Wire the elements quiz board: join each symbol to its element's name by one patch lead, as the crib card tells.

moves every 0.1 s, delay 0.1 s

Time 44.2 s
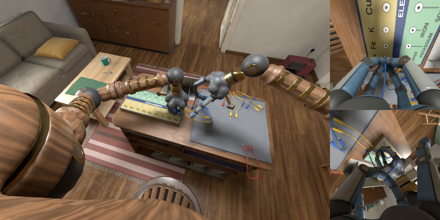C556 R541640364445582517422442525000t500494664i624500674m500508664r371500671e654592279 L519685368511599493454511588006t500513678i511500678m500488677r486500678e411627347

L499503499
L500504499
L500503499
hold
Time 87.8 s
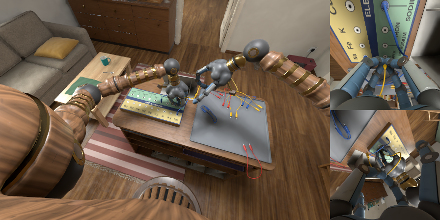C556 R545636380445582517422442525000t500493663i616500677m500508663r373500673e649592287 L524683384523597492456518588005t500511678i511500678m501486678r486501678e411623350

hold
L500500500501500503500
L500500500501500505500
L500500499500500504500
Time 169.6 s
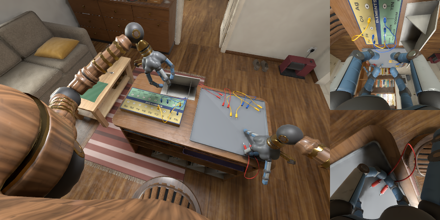C556 R626702308500600500400500498000t500493662i643500660m500509663r360500663e667600217 L501641393549586485464536586051t500535679i535500679m500465679r465500679e392620342

R500495501i492500506r507500505 L500499499499499500500
R501488506500502500500i492500506r507500505
R503483517499504500500i492500505 L500499499
R506481528499504500500i492500505r499500500
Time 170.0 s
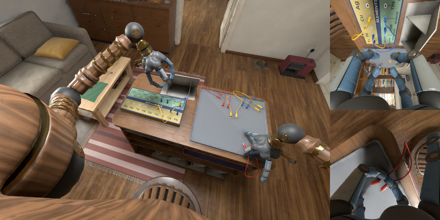C556 R626699310500600501400500500000t500494663i633500667m500508663r372500672e667599220 L501640392549586484463537585051t500535679i535500679m500465679r465500679e392620342

R507484536500505500500i492500505r498500499
R508489539500506500500i492500505
R508493540500505500500i491500505r501500500e498499537
R508496540501505500500r501500500e496500537
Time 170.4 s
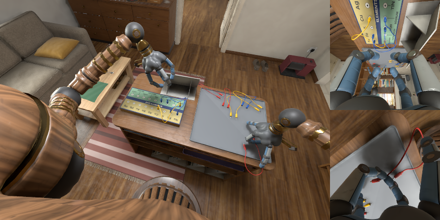C556 R630693327500600500400500508000t500494663i624500673m500508663r371500671e667598234 L501641392549586484463537585051t500535679i535500679m500465679r465500679e392620342

R508499538501505499500i495500502r501500501e494504535
R507502535501505499500i496500501r505500503e493505533
R506504532501505499500i497500501r505500503e492506530
R505505528501504500500r502500501e492505527
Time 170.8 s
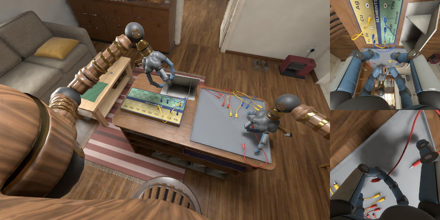C556 R633694343500600500401500516000t500494663i616500676m500508663r374500673e664600248 L501641392549586484463537585051t500535679i535500679m500465679r465500679e392620342

R504507523501503500500r501500500
R504507517501502499500r501500500
R502506510501502499500r502500501
R500504504r504500502
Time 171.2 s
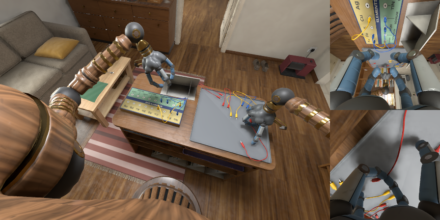C556 R635697353500600500402500520000t500494663i616500677m500508663r377500674e662601255 L501641392549586484463537585051t500535679i535500679m500465679r465500679e392620342

R500502501r504500502
hold
Rr503500501
hold
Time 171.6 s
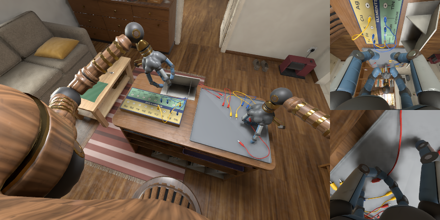C556 R635698354500600500402500521000t500494663i616500677m500508663r380500676e662602256 L501641392549586484463537585051t500535679i535500679m500465679r465500679e392620342

Rr503500501
Rr502500501
hold
Rt500505496m500492494
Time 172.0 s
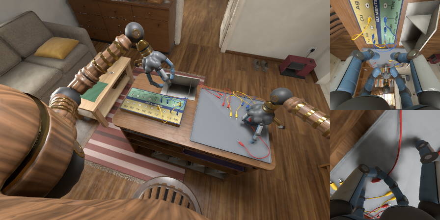C556 R635698354500600500402500521000t500494663i616500677m500508663r384500677e662602255 L501641392549586484463537585051t500535679i535500679m500465679r465500679e392620342

Rt500501497i508500496m500496496r493500496
Rt500494499i520500489m500503498r483500491
R499500499t500490500i522500487m500508500r479500487
Rt500490501i520500486m500509501r481500487
Ri514500489r486500489
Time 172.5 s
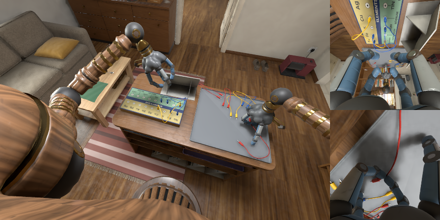C556 R635698354500600500402500521007t500486662i635500666m500513661r367500667e662602255 L501641392549586484463537585051t500535679i535500679m500465679r465500679e392620342

Rt500498501r490500492
hold
Rt500501500
hold
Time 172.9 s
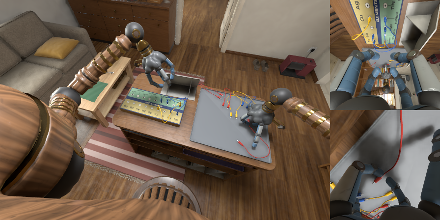C556 R635698354500600500402500521015t500483663i646500657m500518663r354500658e662602255 L501641392549586484463537585051t500535679i535500679m500465679r465500679e392620342

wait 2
R500498499
R500495499500497500500
R500490499500494500500
R500484497500491500500
R501479494500487500500
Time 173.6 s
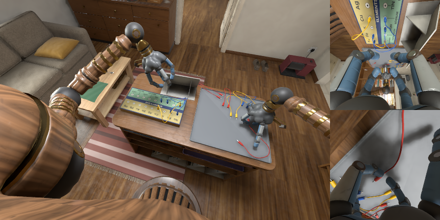C556 R635696354500600500401500514015t500483663i646500657m500518663r354500658e663599255 L501641392549586484463537585051t500535679i535500679m500465679r465500679e392620342

R502478490500485500500
R503480486500485500500e507484492
R504483483500485500500e507485490
R506486480500484500500e507487486
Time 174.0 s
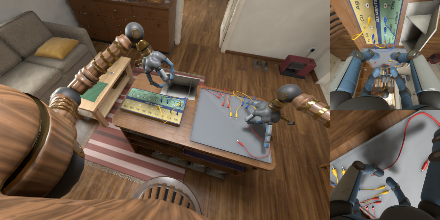C556 R637687349501600501400501491015t500483663i646500657m500518663r354500658e666592250 L501641392549586484463537585051t500535679i535500679m500465679r465500679e392620342

R506491478499484500500
R506494477499485501500
R506496476500485501500
R506498476500485500500
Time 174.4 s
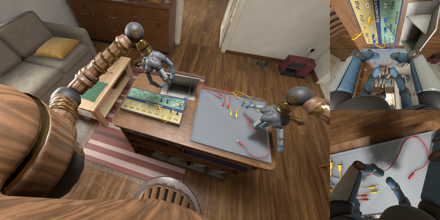C556 R640683340500600501405500467015t500483663i646500657m500518663r354500658e669588240 L501640392549586484463537585051t500535679i535500679m500465679r465500679e392620342

R506500477499485500500
R506501479499486500500
R504501484500489500500
R503500489500493500500
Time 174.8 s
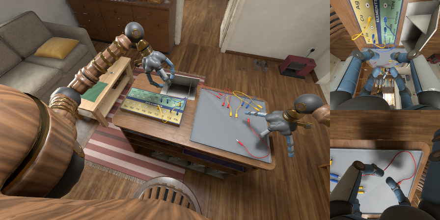C556 R642683330500600500415500447015t500483663i646500657m500518663r354500658e670586232 L501640392549586484463537585051t500535679i535500679m500465679r465500679e392620342

R501500494
hold
hold
hold
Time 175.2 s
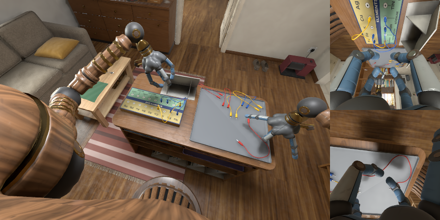C556 R643684328500600500418500443015t500483663i646500657m500518663r354500658e671586231 L501640392549586484463537585051t500535679i535500679m500465679r465500679e392620342

R499508498500499500500e499503504
R499517497500498500500e498507505
R499523497500497500500e497512505
R499524498500497499500e497513505
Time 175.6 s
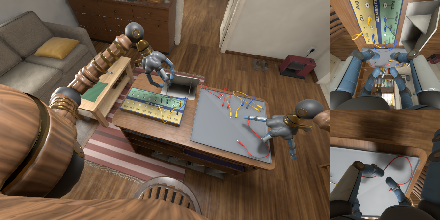C556 R643689328500600500419500442015t500483663i646500657m500518663r354500658e670589232 L501641392549586484463537585051t500535679i535500679m500465679r465500679e392620342

R499520498
R499513499500499500500
hold
R499500499
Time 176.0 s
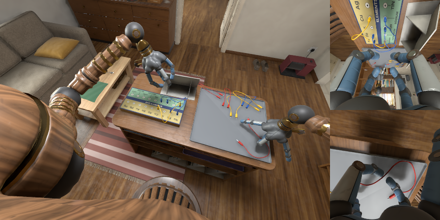C556 R643697327500600499420499439015t500483663i646500657m500518663r354500658e669592232 L501640392549586484463537585051t500535679i535500679m500465679r465500679e392620342

R499499499
hold
Rt500503500m500497500
Rt500505500m500495500
Rt500505500
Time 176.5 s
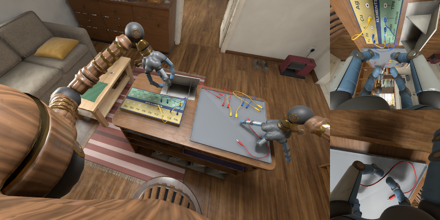C556 R643697327500600500421500439013t500484663i646500657m500517663r354500658e669592232 L501640392549586484463537585051t500535679i535500679m500465679r465500679e392620342

Rt500505500m500495500
Rt500505500m500495500
Rt500505500m500495500
R499498499t500505500m500495500
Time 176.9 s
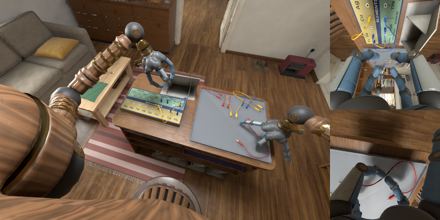C556 R643697327500600500420500439000t500491663i646500657m500511663r354500658e669592232 L501640392549586484463537585051t500535679i535500679m500465679r465500679e392620342

R499493499t500505500m500494501
R498486499500501500500t500506499m500492500 L499500500500501499500
R493476498500503501500t500502498m500496497
R487468497500504501500t500505495i498500502m500492494r502500502 L498499499
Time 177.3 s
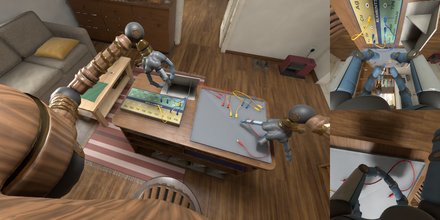C556 R642693327500600500420500440000t500493666i646500657m500509667r354500658e670589231 L501641392549585484464537586051t500535679i535500679m500465679r465500679e392620342

R481460496500505501500t500508493i493500506m500488491r507500506
R476456496500506502500t500509493m500486491e503481503
R475454496499506502500i492500506r508500506e504477504
R476452496499506502500i492500506r508500506
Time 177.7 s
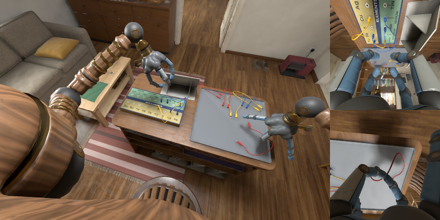C556 R634675326498600500415499447000t500493665i640500663m500508666r360500663e671581230 L501641392549585484464537586051t500535679i535500679m500465679r465500679e391620342

R478451496499506503500i492500506r508500506
R481450497499506503500i492500505r508500505
R482449497499506503500i492500505r508500505e502475505
R483448498499506502500i492500505r508500505
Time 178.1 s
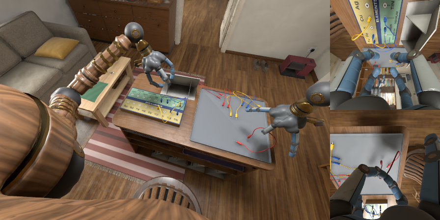C556 R625653324495600500410496456000t500493665i630500669m500508666r370500670e673571230 L501640392549585484464537586051t500535679i535500679m500465679r465500679e392620342

R485448499499506502500i492500505r508500505
R486448500499506503500i491500505r508500504e499476508
R487448501499506503500i494500503r505500502e499473508
R487448501499506503500r503500501e498473509
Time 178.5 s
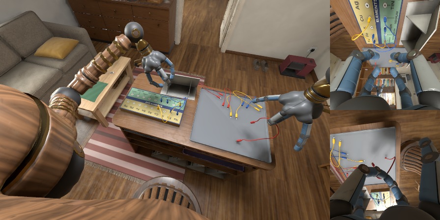C556 R618631324493600500407493465000t500493665i621500675m500508666r380500675e673559232 L501641392549585484464537586051t500535679i535500679m500465679r465500679e392620342

R487448502499506503500i497500501r504500501e497474510
R486447504499506502500i497500501e496472513
R485448506499506502500i497500501r503500501e495472515
R484448509500506503500e494472515
